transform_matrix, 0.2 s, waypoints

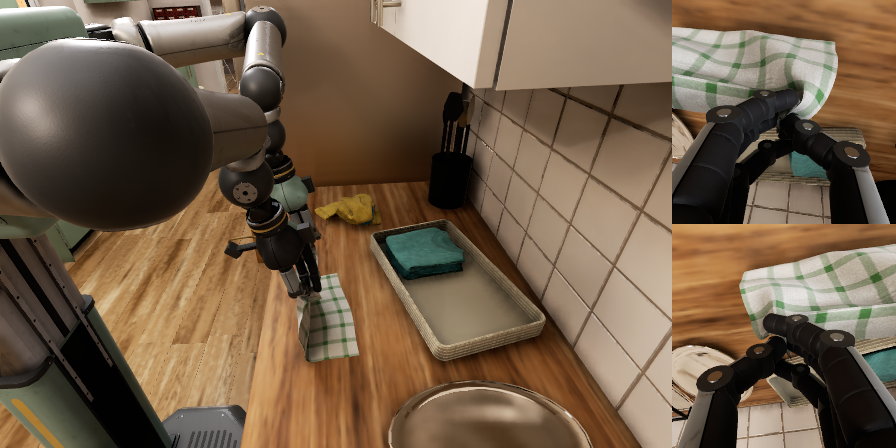R 462 -47 1076, 26 7 -96, 1 100 8, 0, tips 0 -7 144, 23 -7 143, 0 9 149, -23 -5 144. L 460 99 1078, 25 -7 -97, -4 100 -9, 0, tips 0 6 144, 23 2 144, 0 -12 148, -23 6 143. Base. Camera 524 -529 1524, 0 84 -55, 100 -3 -4
right matrix: -0.965 0.006 0.263 0.462 0.025 0.997 0.071 -0.047 -0.262 0.076 -0.962 1.076; gripper: 0.000; thumb: 0.000 -0.007 0.144; index: 0.023 -0.007 0.143; middle: 0.000 0.009 0.149; ring: -0.023 -0.005 0.144
left matrix: -0.967 -0.038 0.251 0.460 -0.058 0.996 -0.075 0.099 -0.247 -0.087 -0.965 1.078; gripper: 0.000; thumb: 0.000 0.006 0.144; index: 0.023 0.002 0.144; middle: 0.000 -0.012 0.148; ring: -0.023 0.006 0.143
base: 0.000 0.000 0.000

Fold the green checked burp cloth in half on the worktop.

right matrix: -0.957 0.003 0.289 0.453 0.027 0.997 0.078 -0.048 -0.288 0.082 -0.954 1.066; thumb: 0.000 0.003 0.139; index: 0.023 -0.006 0.144; middle: 0.000 -0.007 0.143; ring: -0.023 -0.006 0.143
left matrix: -0.969 -0.038 0.246 0.451 -0.058 0.995 -0.075 0.100 -0.242 -0.087 -0.966 1.068; thumb: 0.000 -0.007 0.137; index: 0.023 0.004 0.143; middle: 0.000 0.003 0.142
